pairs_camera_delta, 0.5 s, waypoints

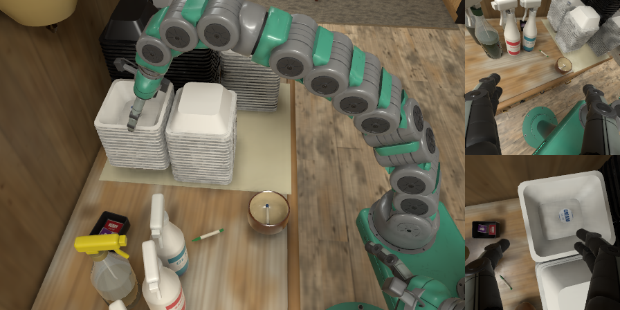R -230 -119 944, -35 47 81, 24 -79 56, 106, tips 0 -62 146, 12 61 147, -12 60 147. L 186 207 576, -50 5 87, 55 -76 35, 126, tips 0 75 145, 12 -74 147, -12 -74 147. Camera 911, 0 -65 -76

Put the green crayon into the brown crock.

R: position x=+56 y=+98 z=-32 rotation rx=-1.7 ry=+1.8 rz=-11.4 grip=-33 thumb thumb_x=+0 thumb_y=+13 thumb_z=+0 index index_x=+0 index_y=-22 index_z=-6 middle middle_x=+0 middle_y=-23 middle_z=-9 | L: position x=+0 y=+0 z=+0
